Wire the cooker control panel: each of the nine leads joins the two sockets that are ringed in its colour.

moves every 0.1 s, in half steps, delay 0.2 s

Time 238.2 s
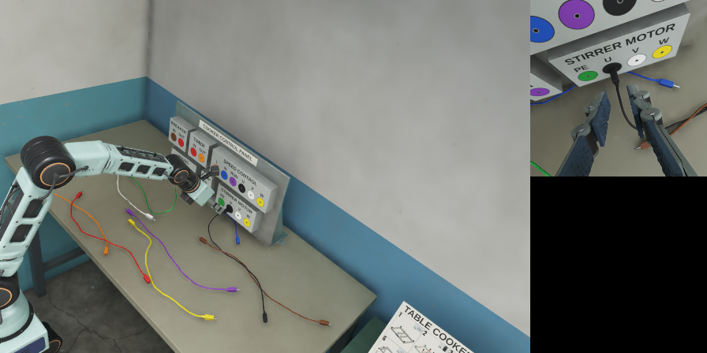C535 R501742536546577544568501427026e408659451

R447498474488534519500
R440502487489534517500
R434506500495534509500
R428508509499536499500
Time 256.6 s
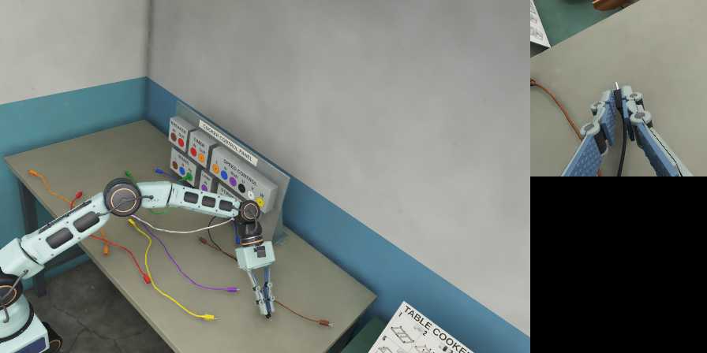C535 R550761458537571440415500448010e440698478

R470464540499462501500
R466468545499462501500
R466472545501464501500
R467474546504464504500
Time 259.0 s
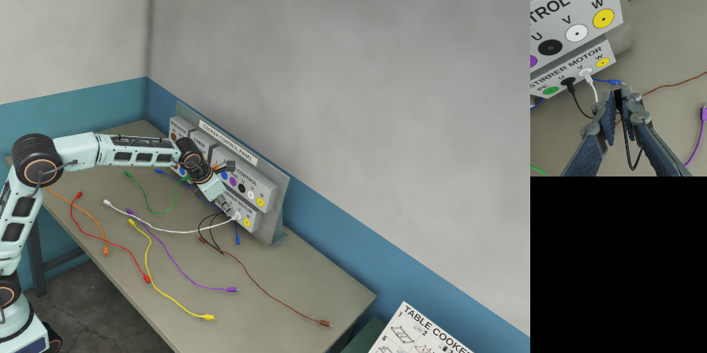C535 R510724517547582533557500418010e403657448

R502490559511480488500
R513492559510490490500
R518498548
R515500531
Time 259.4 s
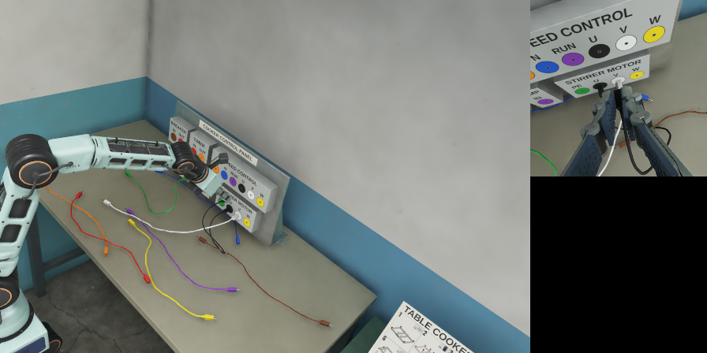C535 R508721528547573550573500431010e403657446

R512500517501500499500
R509500511
R504500507
R503502503
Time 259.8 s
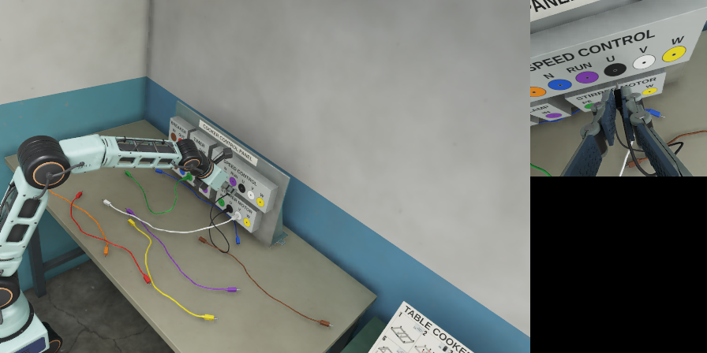C535 R511721536548571552574500432010e407659449

hold
hold
hold
R506500503
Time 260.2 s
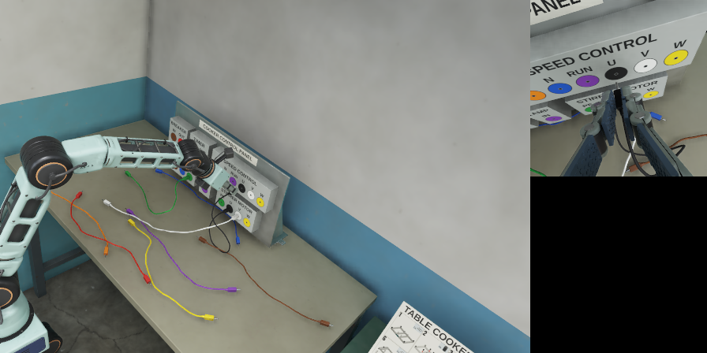C535 R512721537548570552574500432010e408659450

R511500505
R513500510
R512500511
R512500511
R510498510
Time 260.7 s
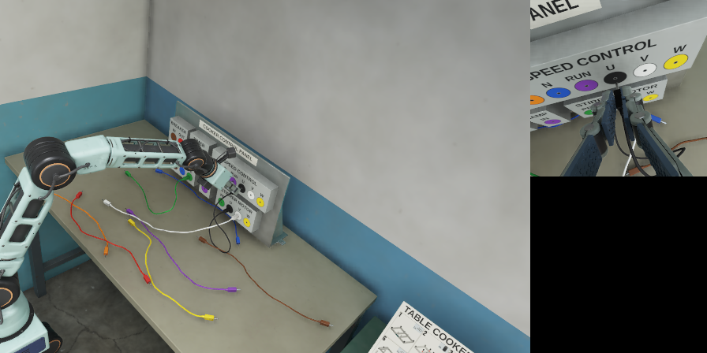C535 R514721538548571552574500432010e409660451

hold
R504500501501500499500
hold
hold
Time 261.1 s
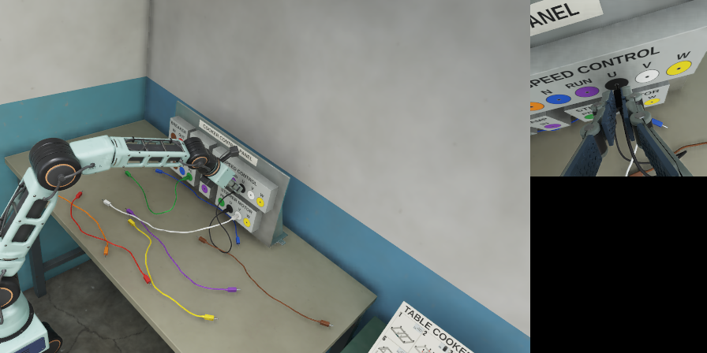C535 R515721540548571552574500432010e411661452

R509500508501500499500
R515500517503500497500
R519500521
R520500522504500496500
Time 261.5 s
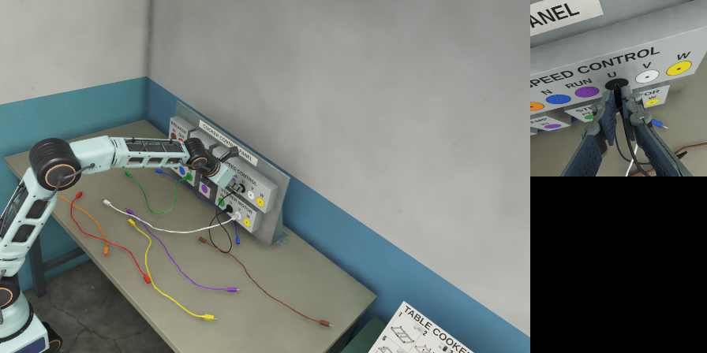C535 R515721540548571552574500433010e412661452

R520502522
hold
hold
R509500508503500497500
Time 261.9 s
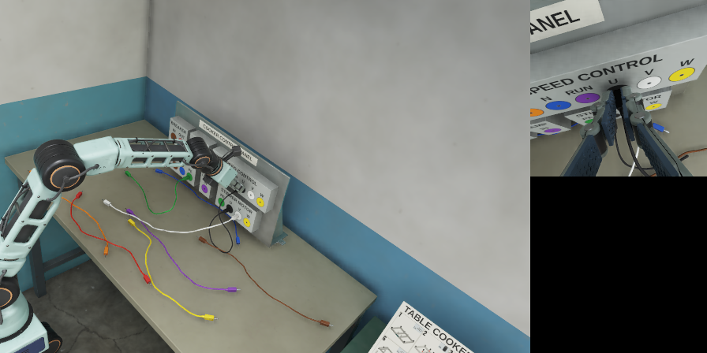C535 R517721541548571553574500433010e414662454

R503500503500500500516
R501500501
hold
hold
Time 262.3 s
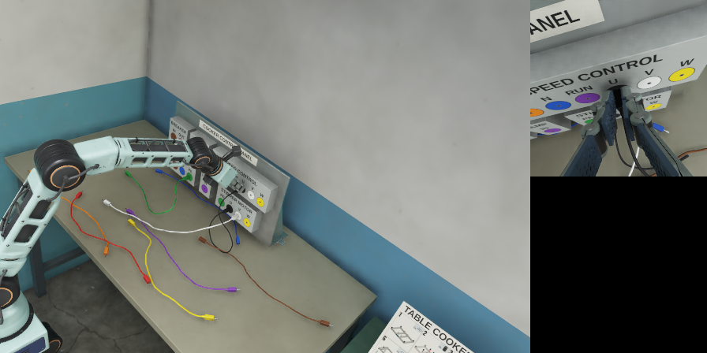C535 R517721542547571552574500433012e413662454

R500498500
hold
hold
hold
R493492493
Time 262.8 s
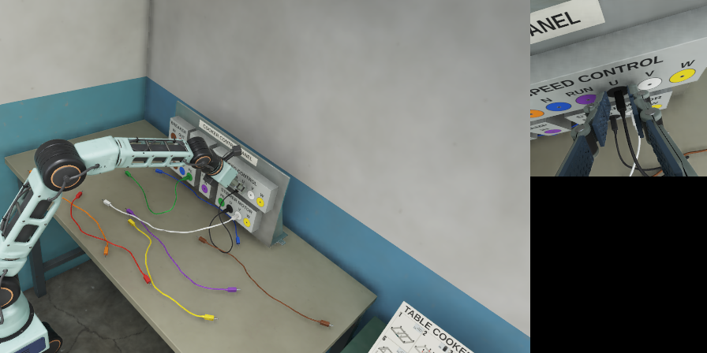C535 R517721542548571553574500433026e413662454

R484482482499500501500
R467470463496500504500
R453466447490496507500
R442478436492482506500
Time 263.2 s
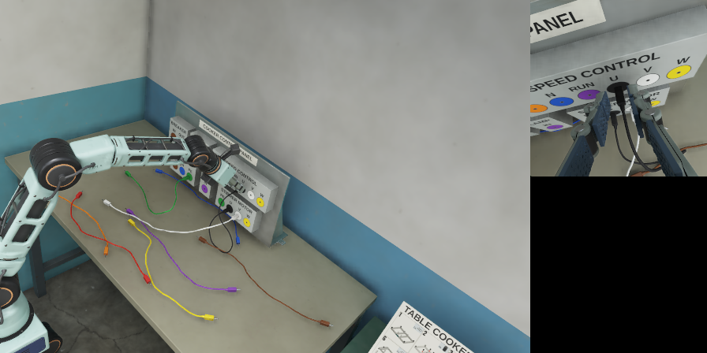C535 R515719539547571552574500433026e411661452

R440500438496470504500
R438514446501464501500
R431520465504462498500
R427524481506462497500
